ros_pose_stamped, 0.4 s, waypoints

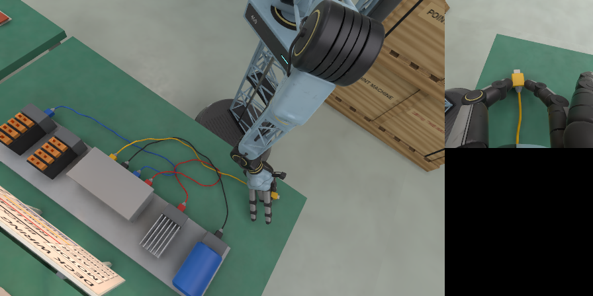R 321 498 882, -35 59 -73, 82 56 6, 21, tips 0 -24 176, 30 120 161, 0 20 178, -30 123 158. Base. Camera 787 493 1825, -37 -25 -90, -84 50 21
pose: {position: {x: 0.3206, y: 0.4980, z: 0.8816}, orientation: {x: -0.423, y: -0.827, z: -0.198, w: 0.311}}
gripper: {position: 0.0212}
thumb: {thumb_x: 0.0000, thumb_y: -0.0242, thumb_z: 0.1759}
index: {index_x: 0.0303, index_y: 0.1203, index_z: 0.1609}
middle: {middle_x: 0.0000, middle_y: 0.0203, middle_z: 0.1779}
ring: {ring_x: -0.0303, ring_y: 0.1232, ring_z: 0.1585}
base: {forward: 0.0000, left: 0.0000, turn_left: 0.000}

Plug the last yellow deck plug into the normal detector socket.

pose: {position: {x: 0.3223, y: 0.4972, z: 0.9082}, orientation: {x: -0.423, y: -0.828, z: -0.198, w: 0.311}}
gripper: {position: 0.0062}
thumb: {thumb_x: 0.0000, thumb_y: -0.0149, thumb_z: 0.1727}
index: {index_x: 0.0303, index_y: 0.1095, index_z: 0.1694}
middle: {middle_x: 0.0000, middle_y: 0.0060, middle_z: 0.1727}
ring: {ring_x: -0.0303, ring_y: 0.1090, ring_z: 0.1690}
base: {forward: 0.0002, left: 0.0000, turn_left: 0.000}
